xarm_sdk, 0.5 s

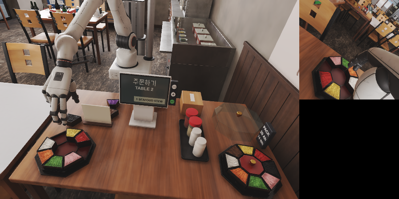R 679 -151 174, 1 -1 -100, 100 -1 1, 131, tips 21 -10 177, 34 142 178, 9 142 178, -14 58 93, -30 56 84. Base. Camera 1275 241 719, -80 -4 -60, -8 100 5
arm.set_servo_cartesian([679.1, -151.1, 174.4, 179.6, 0.5, 89.2])
arm.set_gripper_position(820)
arm.move_thumb(21.3, -10.4, 176.6)
arm.move_index(34.0, 142.5, 178.0)
arm.move_middle(9.3, 142.4, 177.9)
arm.move_ring(-14.3, 57.6, 93.3)
arm.move_little(-30.3, 55.7, 84.5)
base.move(0.0, 0.0, 0.0)

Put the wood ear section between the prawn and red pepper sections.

arm.set_servo_cartesian([595.0, -114.2, 176.6, 180.2, -0.4, 111.8])
arm.set_gripper_position(813)
arm.move_thumb(21.3, -9.1, 176.6)
arm.move_index(34.1, 142.4, 178.1)
arm.move_middle(9.3, 142.6, 177.9)
arm.move_ring(-14.3, 57.6, 93.4)
arm.move_little(-30.5, 55.8, 84.3)
